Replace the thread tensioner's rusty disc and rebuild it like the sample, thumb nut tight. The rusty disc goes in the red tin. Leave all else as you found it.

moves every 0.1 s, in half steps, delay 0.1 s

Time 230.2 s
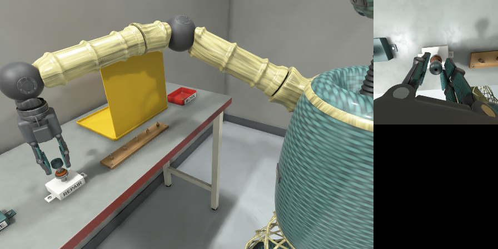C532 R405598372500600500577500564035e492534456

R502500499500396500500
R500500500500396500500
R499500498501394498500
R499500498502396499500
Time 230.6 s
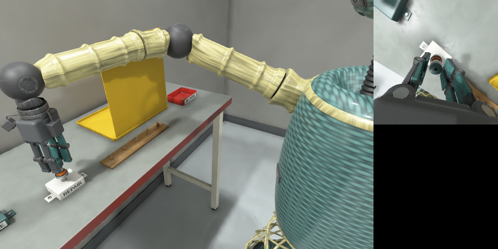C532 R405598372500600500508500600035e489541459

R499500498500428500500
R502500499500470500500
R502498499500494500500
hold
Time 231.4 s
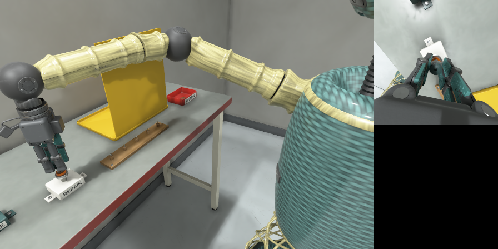C532 R405598372500600500483500599026e489543459

R500498500500604500500
R500498500501604502500
R500498500501606502500
R500498500500604500500
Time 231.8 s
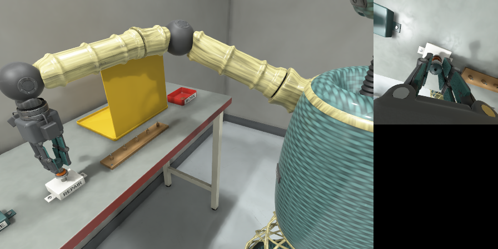C532 R405598372500600500549500587025e490538457

R500498500500604500500
R500498500500604500500e512464482
R500498500502604499500
R500498500502606499500
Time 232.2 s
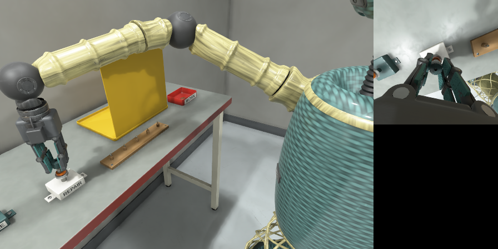C532 R405598372500600499599500516025e493531455

R500498500502608499500
R500498500502610501500
R500500500502608501500
R500500500501596502500e515464473
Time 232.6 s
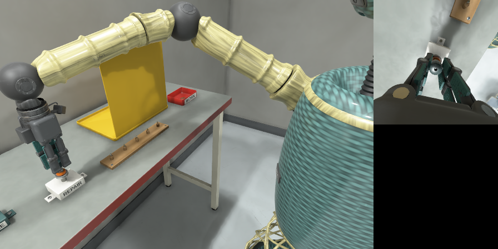C532 R405598372500600500579500439025e495524450

R500498500500554500500
R500498500502502499510
R500498500502446499500
R500500500500408500500
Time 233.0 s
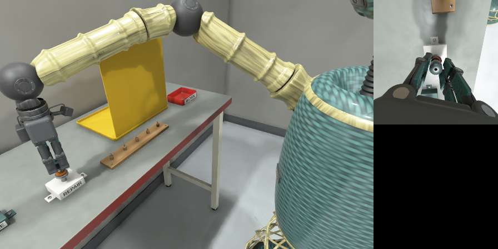C532 R405598372500600500562500421035e497520447

R500500500498392501500
R500500500500392500500
R499500498500392500500e488530516
R499500498500394500500
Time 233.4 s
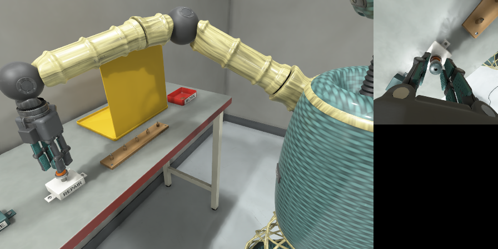C532 R405598372500600500599500490035e494528452

R500500500500396500500
R502500499500396500500
R501500498499396498500
R500500500501396498500
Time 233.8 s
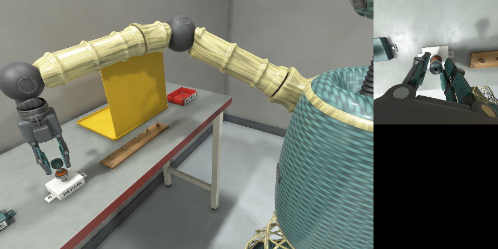C532 R405598372500600500577500564035e492534456

R500502500500396500500
R500500500500396500500
R500500500500394500500
R499500498500396500500
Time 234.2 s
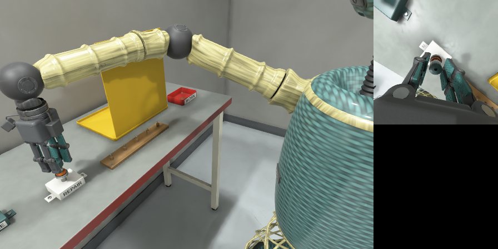C532 R405598373500600500509500600035e489541458

R501500498500428500500
R502500499500472500477
R502500499500526500500e503486497
R500500500500576500500
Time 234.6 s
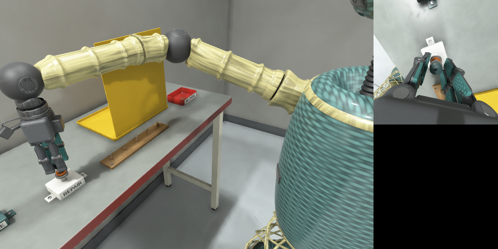C532 R405598372500600500467500594034e488545459

R499498498500600500500
R499498498500602500500
R500498500500602500500
R500500500500606500500
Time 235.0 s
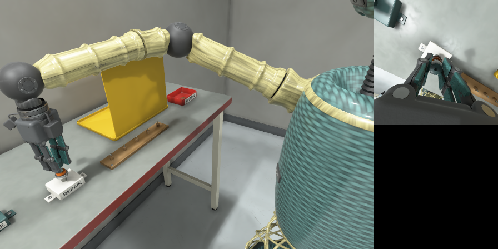C532 R405598372500600500541500591025e490540458

R500500500502606499500
R500500500502608499500e512466482
R499500498502606499500
R500500500502606499500
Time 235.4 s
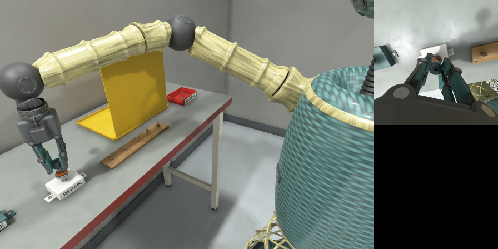C532 R405598372500600500594500533025e492533456

R500500500500606500500
R500500500502608501500e514462477
R500500500502608499500
R500500500502606499500
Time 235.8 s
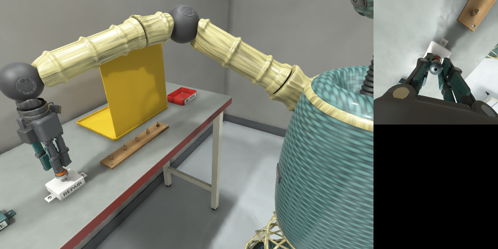C532 R405598372500600500589500455025e494526452

R500500500502606501500e517462470
R500500500502606501500
R500500500502580501500
R500500500502536501500
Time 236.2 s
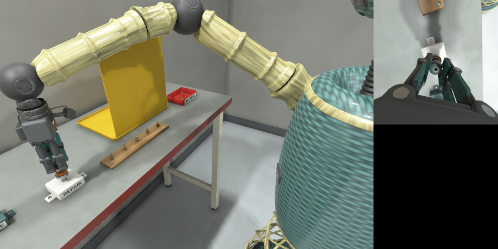C532 R405598372500600499531499405025e497519446

hold
hold
R500500500502454499510
R500500500502408499500e489526520
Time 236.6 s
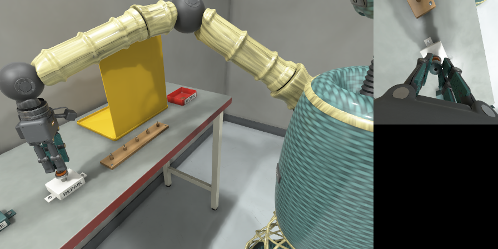C532 R405598372500600499523499403025e498517445

R500500500500394500500
R501498498500394500500
R500498500500392500500
R500500500500392500500
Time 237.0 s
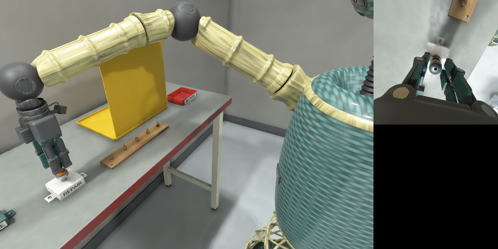C532 R405598372500600500583500444035e495524450

R500502500500394500500e488530518
R500500500500394500500
R501500498499394498500
R499500498499394498500
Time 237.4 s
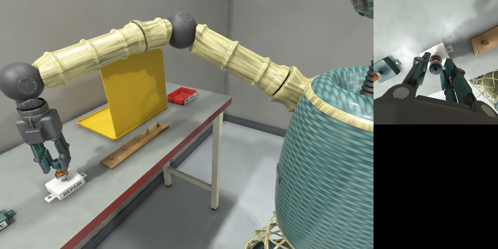C532 R405598372500600500595500531035e493531455

R500502500500394500500
R500500500500392500500
R500500500500394500500
R499500498500398500500
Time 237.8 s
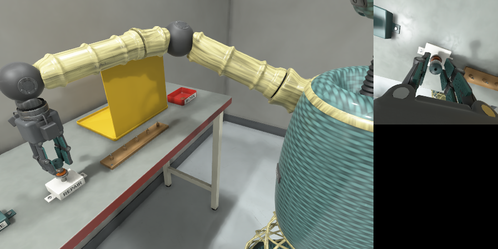C532 R405598372500600500543500590035e490539458

R502500499500400500500e493518504
R502498499500400500500
R499500498500432500500
R499502498500478500477
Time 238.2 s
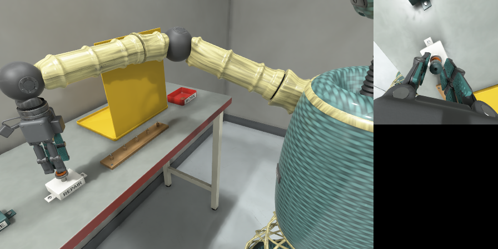C532 R405598372500600500471500596035e489544459

R502500499500532500500
R502498499500576500500
R502498499500600500500
R502498499500606500500
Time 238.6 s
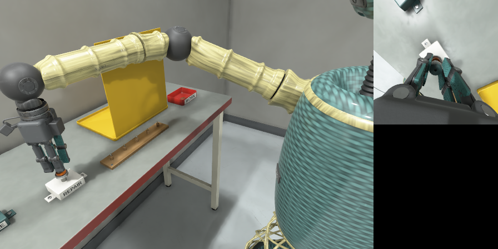C532 R405599372500600500503500600025e489543459

R502498499500588500500
R501498498500558500500
R501498498500540500500
R501498498500536500500
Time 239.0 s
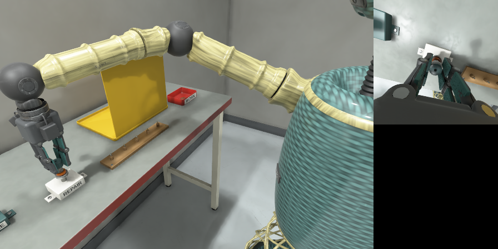C532 R405599373500600500557500582025e490538458

R501498498500534500500
R501498498500534500500
R501498498500546500500
R501498498500572500500e509472487
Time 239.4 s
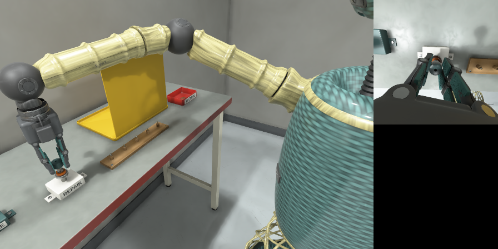C532 R405599373500600500577500564025e491537457

R501498498500594500500
R501498498500604500500
R501498498500606500500
R499498498500606500500
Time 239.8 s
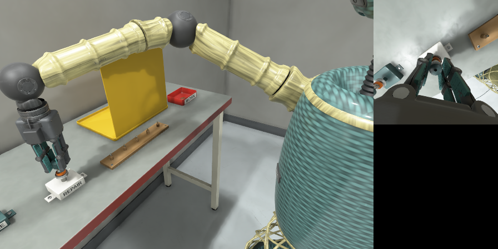C532 R405599373500600500600500498025e493531454

R499498498500608500500e514462475
R499498498500610500500
R499498498502600499500
R499498498502560501500
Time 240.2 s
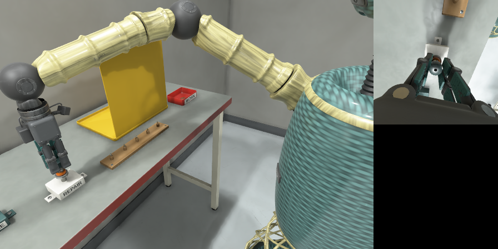C532 R406599372500600500567499426025e496523450

R499498498501508502510
R499498498501450502500
R499498498500408500500
R498500501500394500500
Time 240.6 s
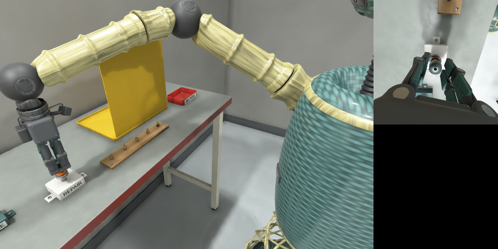C532 R406598372500600500574500432035e496522449

R499500502500390500500e489532520
R502500499500392500500
R501500498500394500500
R500502500499396498500
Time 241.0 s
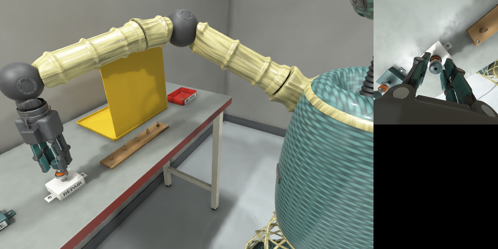C532 R406598372500600500600500508035e493530453

R500500500499396498500
R500500500500396500500
R500500500500396500500
R500500500500396500500
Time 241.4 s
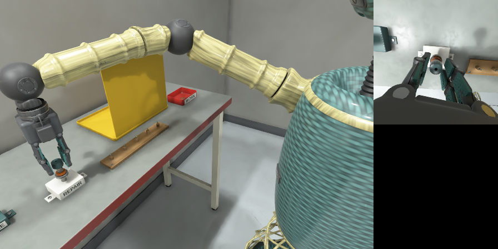C532 R405598372500600500572500570035e491537457

R499500498500396500500e493520506
R501500498500396500500
R502498499500396500500
R500500500500422500500
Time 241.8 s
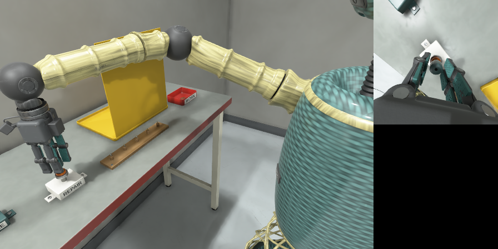C532 R406598372500600500491500600035e489542459

R500502500500466500500
hold
R500498500502500499500
hold
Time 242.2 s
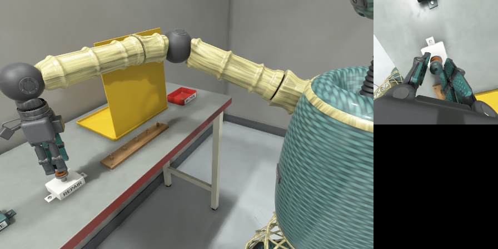C532 R405598372500600500466500594035e488545460

R499500498500500500477
R501500498500528500500
R502500499500570500500
R499500498500596500500
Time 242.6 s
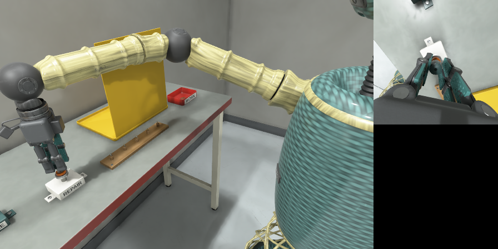C532 R405598372500600500481500598025e488544459

R500500500500604500500
R500500500501604502500
R500500500501604502500
R500500500500604500500e511466487
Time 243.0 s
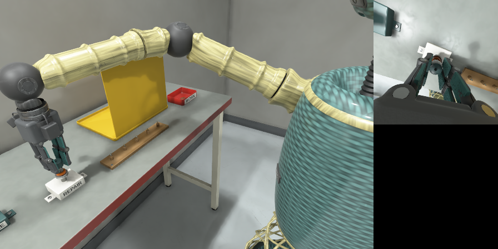C532 R405598372500600500548500588025e490539458

R500500500500606500500
R500500500501606502500
R500500500502604501500
R500500500502604499500
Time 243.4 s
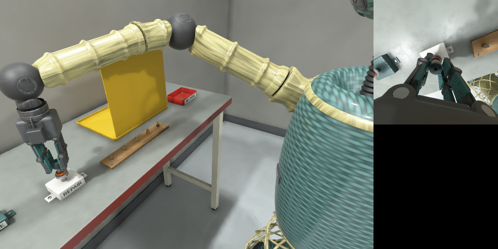C532 R405598372500600500598500518025e492532455

R500500500500606500500
R500500500502608501500
R500500500502610501500e515460473
R500500500501600502500
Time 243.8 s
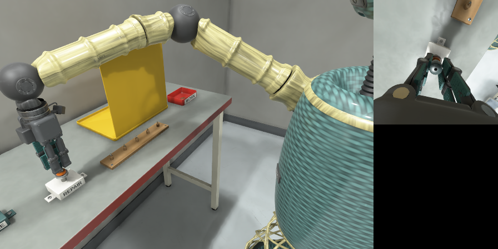C532 R405599372500600500580500441025e495526451

R500500500501558502500
R500500500502508499510
R500500500502452499500
R500500500501410502500
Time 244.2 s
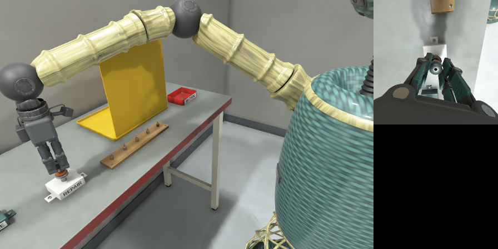C532 R405599372501600500560500420033e496522448

R500500500498394501500e488530524
R500500500500392500500
R499500498500392500500
R500500500500394500500
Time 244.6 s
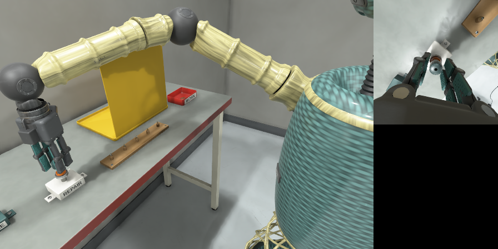C532 R405599372500600500599500488035e494528453

R500500500500396500500
R501500498500396500500
R501500498499396498500
R500500500501396498500
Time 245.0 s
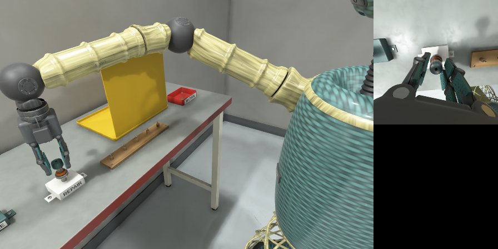C532 R405599372500600500578500562035e491535457

R500500500500396500500
R500500500500394500500
R500498500500394500500
R499500498500396500500e495518504
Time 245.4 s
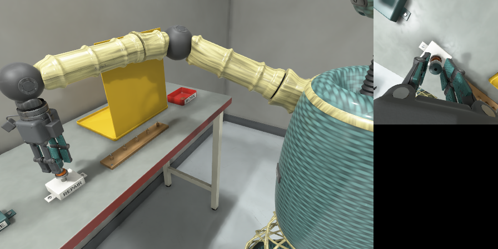C532 R405598373500600500510500599035e489542459

R501502498500424500500
R502498499500468500477
R500498500500522500500
R500500500500570500500
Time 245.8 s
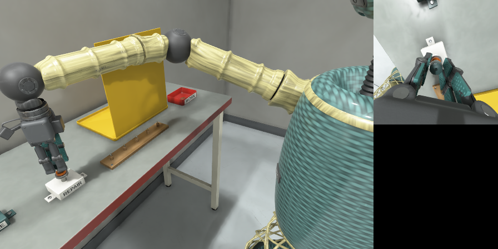C532 R405599372500600500469500595026e488545460

R499500498500598500500
R500500500500604500500
R500500500500602500500
R500500500502602499500
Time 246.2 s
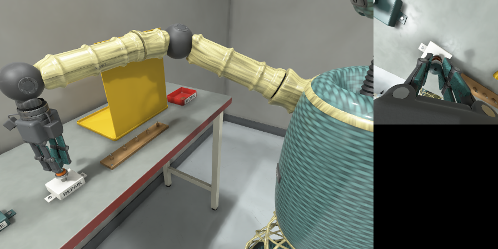C532 R405599372500600500539500592025e489541458

R499500498502604499500
R499500498502604499500
R499500498502606499500e514464484
R500500500502606499500
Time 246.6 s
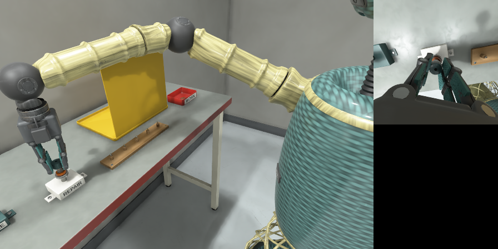C532 R405599372500600500593500538025e491535456

R500500500502606501500
R500500500502606501500
R500500500501608502500
R500502500501608502500e516460475
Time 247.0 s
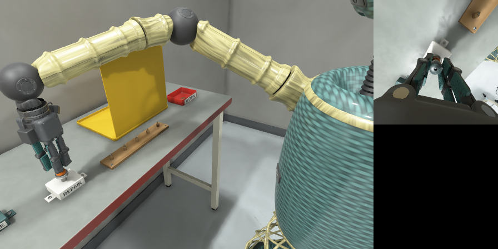C532 R405599372500600500595500469025e494528453

R500502500502606499500
R500502500502606499500
R500502500502586501500
R500502500502544501500
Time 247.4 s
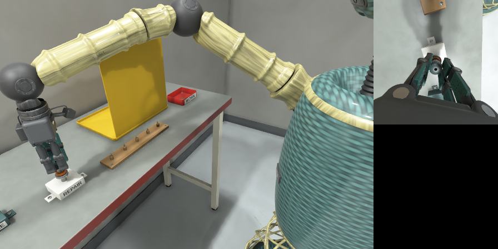C532 R405599372500600499534499406025e497520447

hold
hold
R500502500502454499510
R500500500500408500500
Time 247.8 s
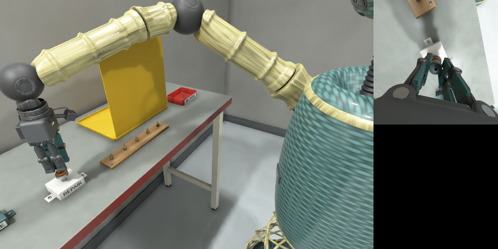C532 R405599372500600500527499404025e498519446

R500500500501392502500e486530525
R500498500501392502500
R501498498500394500500
R500500500500394500500
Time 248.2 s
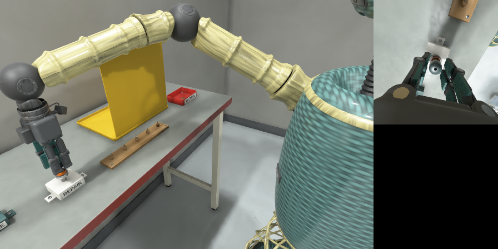C532 R406598372500600500588500453035e495525451

R499502502500394500500
R500500500500394500500
R499500498502394499500e490526509
R499500498502394499500
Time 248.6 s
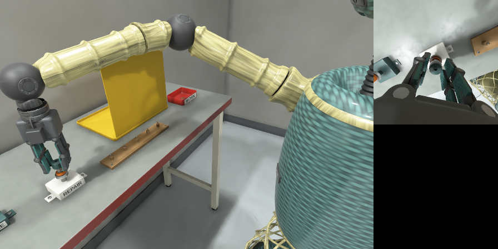C532 R405599372500600500595500531035e492533456

R502498499499396498500
R500500500499398498500
R500500500500398500500
R501502498500398500500
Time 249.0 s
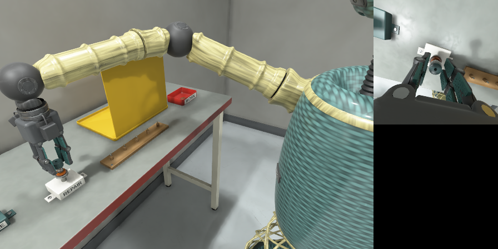C532 R405599373500600500545500589035e490539458

R500500500500398500500
R500500500500400500500
R499500498500428500500
R501500498500470500500
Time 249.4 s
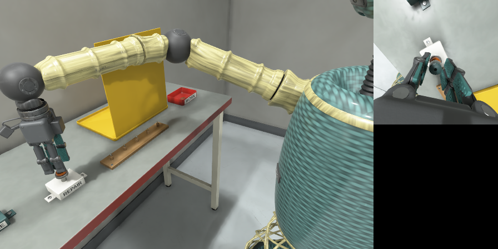C532 R405599372500600500479500598035e488545460

hold
hold
hold
R500498500500502500477
R500498500500512500500
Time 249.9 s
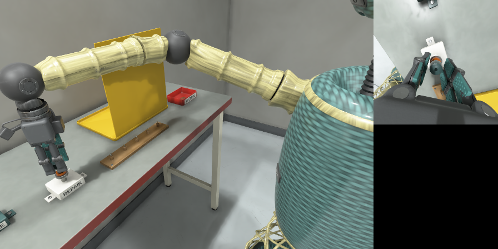C532 R405599372500600500466500594035e488546460

R500500500500524500500
R500500500500532500500
R500500500500534500500
R500500500500534500500
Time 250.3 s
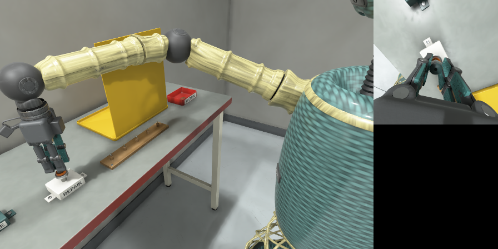C532 R405599372500600500481500598025e488545460

R500500500500534500500
R500500500500548500500
R499500498502576499500e510474491
R499500498502596499500
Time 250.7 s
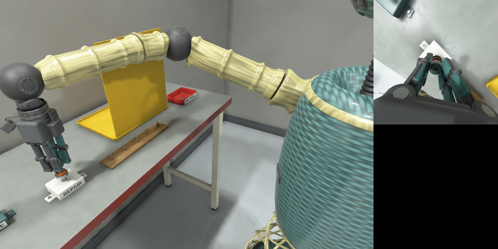C532 R405599372500600500519500598025e489543459

R500500500500488500500
hold
R500500500
hold
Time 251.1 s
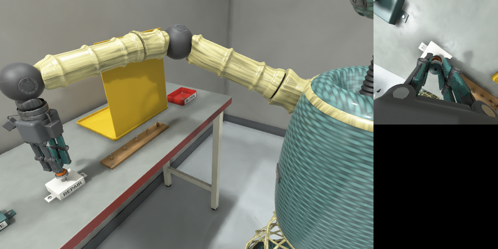C532 R405599372500600500524500597025e489541459

hold
R499500498500520500500
R499500498500540500500
R499500498500548500500
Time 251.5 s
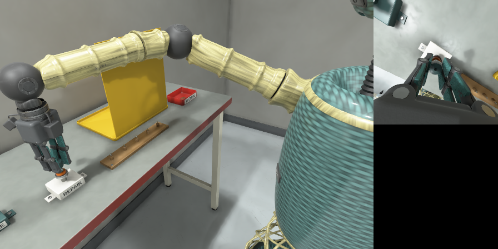C532 R405599372500600500534500594025e489541458

R499500498500550500500
R499500498500550500500
R499500498500548500500
R499500498500540500500
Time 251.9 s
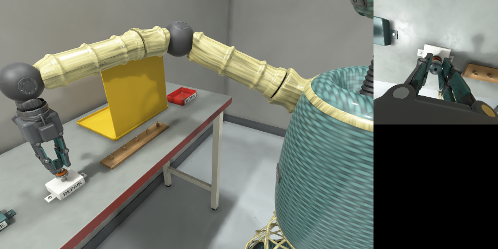C532 R405599372500600500562500578025e490539458

R499500498500532500500
R499500498500528500500
R499500498500526500500
R499500498500516500500
